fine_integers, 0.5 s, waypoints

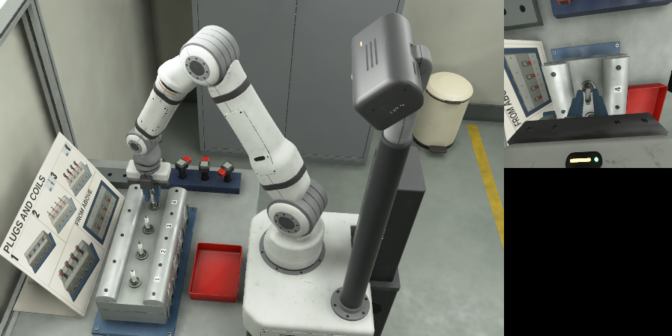R 449 -171 154, 0 0 -100, -100 2 0, 17. Base. Camera 131 856 1341, 3 -70 -71, -100 -7 2
44934,-17124,15377,-21973,22431,10,1708,0,0,0

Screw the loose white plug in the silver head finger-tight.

44944,-17126,15330,-27183,15797,-86,8,7,0,0
